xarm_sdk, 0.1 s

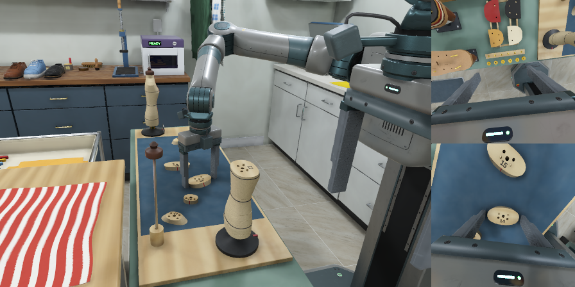R 558 -220 28, -1 0 -100, -94 -34 1, 96. L 474 352 298, 0 0 -100, 0 -100 0, 128. Base. Camera 741 579 509, -25 -88 -40, -96 26 3
right.set_servo_cartesian([558.0, -219.6, 27.6, 179.7, -0.1, -69.9])
right.set_gripper_position(641)
left.set_servo_cartesian([473.9, 351.9, 297.8, -180.0, 0.1, 0.1])
left.set_gripper_position(850)
base.move(0.0, 0.0, 0.0)

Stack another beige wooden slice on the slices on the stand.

right.set_servo_cartesian([557.9, -218.9, 24.8, 179.7, -0.1, -69.8])
left.set_servo_cartesian([473.8, 352.0, 297.9, -179.9, 0.1, 0.1])
base.move(0.0, -0.1, 0.0)
